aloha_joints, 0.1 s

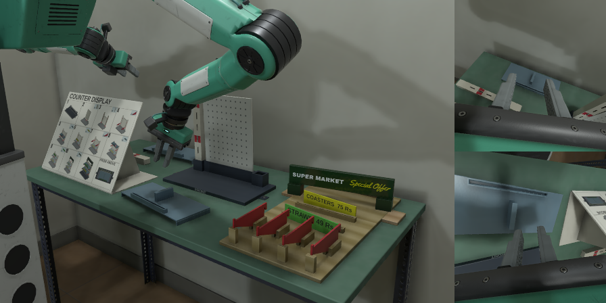R joints -8 63 -48 128 41 -49 54, 265 -223 125, 9 41 -91, -2 91 41, 22. L joints 62 24 -101 127 -2 -103 -81, 495 38 335, 86 1 -51, 0 -100 -1, 42. Torso joints 832. Base. Camera -668 -850 478, 87 40 -29, 41 -91 -2
[1.082, 0.424, -1.767, 2.219, -0.042, -1.802, -1.408, 0.39, -0.138, 1.095, -0.835, 2.234, 0.718, -0.858, 0.940, 0.20, 0.832, 0.000, 0.000, 0.000]

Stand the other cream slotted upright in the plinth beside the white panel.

[1.082, 0.421, -1.766, 2.217, -0.041, -1.803, -1.408, 0.39, -0.138, 1.097, -0.834, 2.233, 0.721, -0.854, 0.938, 0.20, 0.832, -0.002, 0.021, 0.083]
